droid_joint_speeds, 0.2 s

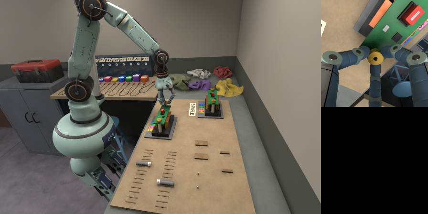R joints -21 13 120 -7 38 -159, 378 138 982, 4 -2 -100, -100 -9 -4, 19, tips 0 -16 146, 15 10 146, -15 11 146. Torso joints 288. Base. Camera 570 -714 1455, -22 84 -50, 97 20 -9

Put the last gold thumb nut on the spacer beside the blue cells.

[0.00, 0.07, 0.01, -0.01, -0.08, 0.01, 0.97, 0.000, 0.000, 0.000, 0.000, 0.000, 0.000, 0.000, 0.000, 0.000, 0.000, 0.000, 0.000, 0.00]
